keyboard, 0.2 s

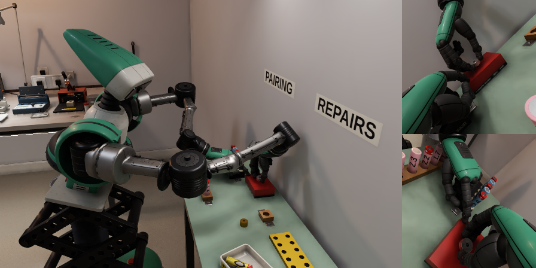R 199 550 919, 1 100 -1, -37 1 93, 21, tips 15 28 125, 24 64 126, 6 65 125, -10 41 66, -21 40 59. L 109 586 978, 39 92 -6, -91 40 12, 0, tips 33 -78 94, 28 -110 121, 5 -40 65, -10 -38 58, -22 -37 54. Base. Camera 1402, 0 39 92, 100 1 0

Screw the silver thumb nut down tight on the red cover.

R> x5 thumb 0 -2 0 index 0 -5 -1 middle 0 -5 0
